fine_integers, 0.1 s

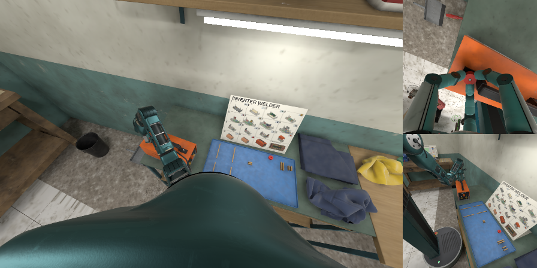R 434 372 146, 0 0 -100, -25 -97 0, 19, tips 0 -18 151, 16 9 150, -14 8 151. Base. Camera 98 14 804, 53 10 -84, 19 -98 0
43357,37182,14620,-31164,3947,49,1908,0,-1826,15079,1618,934,15034,-1435,828,15059,0,0,0

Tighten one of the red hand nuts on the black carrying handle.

43378,37177,14713,-30901,5640,44,479,0,-1226,14729,768,484,14584,-633,378,14609,3,-2,-1
